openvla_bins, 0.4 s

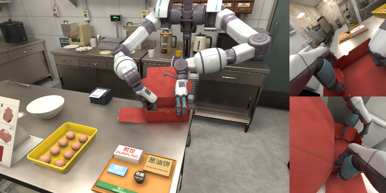R 21 81 1172, -9 77 63, 93 30 -22, 0, tips 15 43 154, 31 55 150, 6 66 151. L 203 71 1086, 3 93 37, 1 -37 93, 80, tips 23 -11 154, 30 -111 155, 6 -111 155. Base. Camera 1464, -2 -87 -49

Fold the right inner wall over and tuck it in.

128 128 128 128 128 128 1 128 128 128 128 128 128 128 128 128 128 126 130 131 126 128 174 128 130 127 127 127 128 128 128 128 128 128 128
